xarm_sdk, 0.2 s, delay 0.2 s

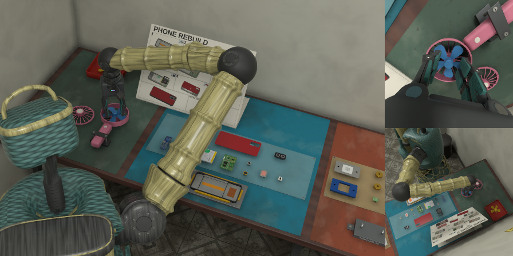R 632 -198 62, 1 -1 -100, 0 100 -1, 44. Base. Camera -806 -106 1388, 69 -19 -70, -21 -98 6
arm.set_servo_cartesian([631.8, -198.0, 62.5, -179.3, 0.5, -180.0])
arm.set_gripper_position(338)
base.move(0.0, 0.0, 0.0)

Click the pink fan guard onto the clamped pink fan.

arm.set_servo_cartesian([635.3, -189.7, 82.8, -179.4, -0.1, -180.0])
arm.set_gripper_position(378)
base.move(-0.1, 0.0, 0.0)
